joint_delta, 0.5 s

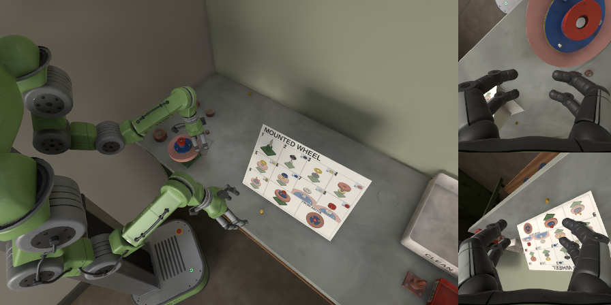R joints -6 -43 56 109 134 109 67, 453 -209 215, 54 -14 -83, 18 98 -5, 90, tips 19 -53 146, 18 53 146, -18 53 147, -18 -53 147. L joints -1 -30 72 67 56 -134 -45, 449 163 141, 5 -11 -99, 14 98 -11, 50, tips 18 33 132, 18 -33 132, -18 -33 132, -18 33 132. Torso joints 836. Base. Camera 365 -520 1017, 16 55 -82, 91 -40 -8

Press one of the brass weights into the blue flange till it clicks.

R500499500501500500500500t500500500i500501500m500500500r500501500 L480546488455481549582501i500500500m500500500r500500500 B500500500
